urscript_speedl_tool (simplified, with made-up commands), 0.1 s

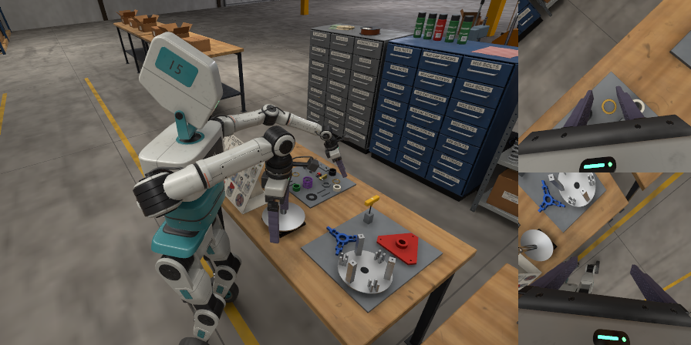R 31 604 646, 0 100 0, -26 0 -97, 128. L 412 936 1371, 42 91 -3, -6 0 -100, 55. Base. Camera 1789, -3 56 83, 100 5 0

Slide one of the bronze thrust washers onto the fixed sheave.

right: speedl(in_tool([0.000, 0.000, 0.000, 0.00, 0.00, 0.00]), a=5)
right: rq_move(0)
left: speedl(in_tool([-0.021, 0.002, -0.013, -0.04, 0.00, 0.08]), a=5)
left: rq_move(145)
set_base([0.000, 0.000, 0.00])
